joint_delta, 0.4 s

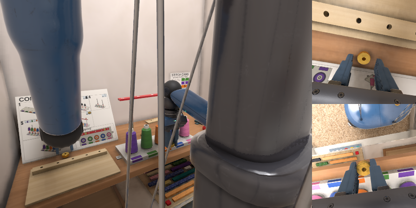R joints -16 -22 135 0 -114 15, 279 -159 93, 0 0 -100, -1 100 0, 26. L joints 0 22 77 0 -99 0, 570 218 42, 0 0 -100, -1 100 0, 46. Torso joints 671. Base. Camera -219 221 424, 82 -51 -25, -53 -85 0

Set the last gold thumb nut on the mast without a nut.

R499500500499499502474 L500500470500530500500 B500500500
